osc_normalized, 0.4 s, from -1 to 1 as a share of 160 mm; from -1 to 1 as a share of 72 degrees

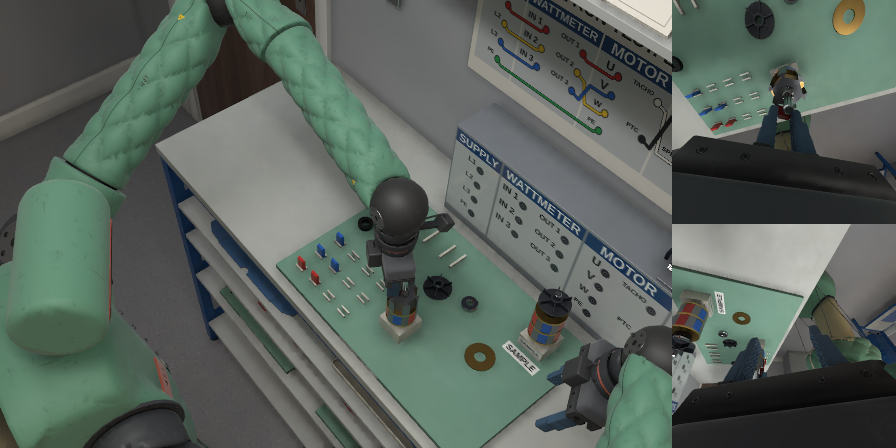R 618 -424 211, -27 37 -89, -81 -59 0, 68. L 561 -102 156, 0 1 -100, -42 -91 -1, 18. Camera 94 -678 1246, 33 53 -78, 85 -53 0

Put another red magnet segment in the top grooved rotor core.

[0.000, 0.000, 0.000, 0.000, 0.000, 0.000, -0.24, 0.000, 0.002, -0.059, 0.000, 0.000, 0.000, 0.71]
